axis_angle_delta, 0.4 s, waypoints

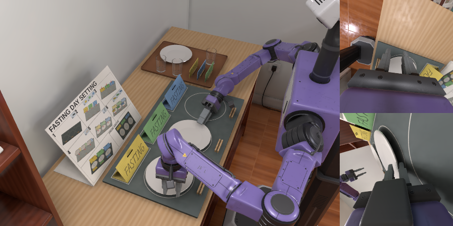R 451 -15 36, 26 81 -52, -16 -49 -85, 18. L 426 448 164, -4 10 -99, 99 11 -3, 32. Base. Camera 228 1014 1094, 25 -68 -69, -94 -34 0

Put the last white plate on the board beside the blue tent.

right position: 0.1 -6.5 7.4; rotation: -0.06 0.12 -0.99 3.5
left position: 0.0 0.0 0.0
base: 0.0 0.0 0.0
